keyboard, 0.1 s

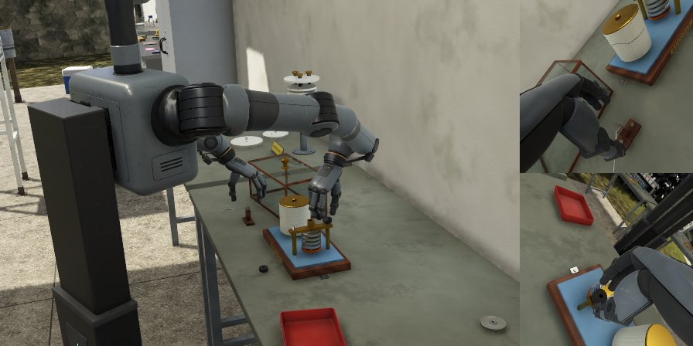R 151 695 1581, 0 100 -1, -69 0 -73, 30, tips 17 23 124, 26 70 124, 6 70 125, -13 40 66. L -84 746 1859, 1 100 0, -99 1 17, 68, tips 17 -4 124, 27 -89 125, 6 -89 125, -16 -88 121. Base. Camera 837, -2 34 94, 100 6 0

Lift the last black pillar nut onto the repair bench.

R> a1 e12 x1 L> x1
